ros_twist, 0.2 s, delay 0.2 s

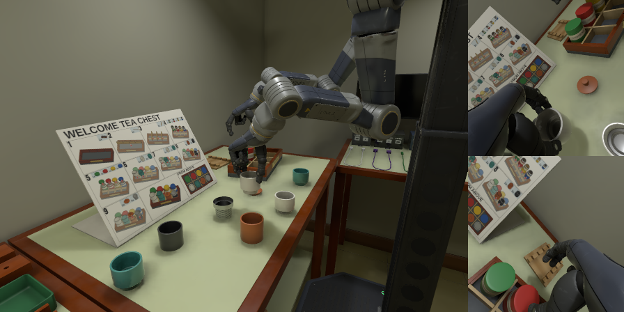R 513 35 157, 1 2 -100, 95 31 2, 69, tips 15 5 124, 23 88 125, 6 89 125, -10 40 66, -21 40 58. L 326 337 117, 0 0 -100, -94 34 0, 47, tips 15 -15 124, 24 -78 125, 6 -78 125, -10 -42 56, -22 -42 51. Base. Camera 47 896 368, 48 -82 -30, -87 -50 -3

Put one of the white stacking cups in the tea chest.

right_twist: {linear: {x: 0.058, y: -0.126, z: -0.003}, angular: {x: -0.05, y: 0.01, z: 0.51}}
right_gripper: {position: 0.069}
right_thumb: {thumb_x: 0.000, thumb_y: 0.000, thumb_z: 0.000}
right_index: {index_x: 0.000, index_y: 0.000, index_z: 0.000}
right_middle: {middle_x: 0.000, middle_y: 0.000, middle_z: 0.000}
right_ring: {ring_x: 0.000, ring_y: 0.000, ring_z: 0.000}
right_little: {little_x: 0.000, little_y: 0.000, little_z: 0.000}
left_twist: {linear: {x: 0.082, y: -0.218, z: 0.003}, angular: {x: 0.02, y: 0.01, z: -0.68}}
left_gripper: {position: 0.032}
left_thumb: {thumb_x: 0.000, thumb_y: 0.000, thumb_z: 0.000}
left_index: {index_x: 0.000, index_y: 0.000, index_z: 0.000}
left_middle: {middle_x: 0.000, middle_y: 0.000, middle_z: 0.000}
left_ring: {ring_x: 0.000, ring_y: 0.000, ring_z: 0.000}
left_little: {little_x: 0.000, little_y: 0.000, little_z: 0.000}
cmd_vel: {linear: {x: 0.000, y: 0.000}, angular: {z: 0.00}}
